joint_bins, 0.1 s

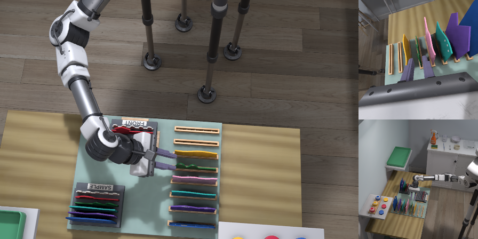R joints 27 56 -77 92 -81 77 -62, 659 325 95, -37 66 -66, 87 49 0, 22. Torso joints 661. Base. Camera 849 481 1234, -26 -17 -95, -55 84 0

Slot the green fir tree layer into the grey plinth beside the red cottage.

127 127 127 127 127 127 128 51 128 128 128 128
